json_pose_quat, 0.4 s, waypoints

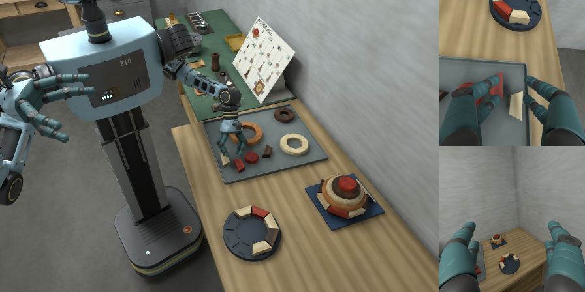R 397 -153 607, 65 76 -7, 75 -65 -11, 112, tips 19 -66 131, 19 66 131, -19 66 131, -19 -66 131. L 287 313 89, 51 -29 -81, -28 -95 16, 38, tips 19 27 131, 19 -27 131, -19 -27 131, -19 27 131. Base. Camera 957 -162 984, -59 36 -72, 54 84 -2
{"right": {"position": [0.397, -0.153, 0.607], "rotation": [0.319, -0.681, -0.268, -0.603], "gripper": 0.112, "thumb": [0.019, -0.066, 0.131], "index": [0.019, 0.066, 0.131], "middle": [-0.019, 0.066, 0.131], "ring": [-0.019, -0.066, 0.131]}, "left": {"position": [0.287, 0.313, 0.089], "rotation": [0.121, 0.944, -0.114, 0.285], "gripper": 0.038, "thumb": [0.019, 0.027, 0.131], "index": [0.019, -0.027, 0.131], "middle": [-0.019, -0.027, 0.131], "ring": [-0.019, 0.027, 0.131]}, "base": [0.000, 0.000, 0.000]}

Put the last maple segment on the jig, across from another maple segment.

{"right": {"rotation": [0.318, -0.681, -0.268, -0.603]}, "left": {"position": [0.268, 0.312, 0.073], "rotation": [0.135, 0.941, -0.132, 0.281], "gripper": 0.037, "middle": [-0.019, -0.026, 0.131], "ring": [-0.019, 0.027, 0.130]}}
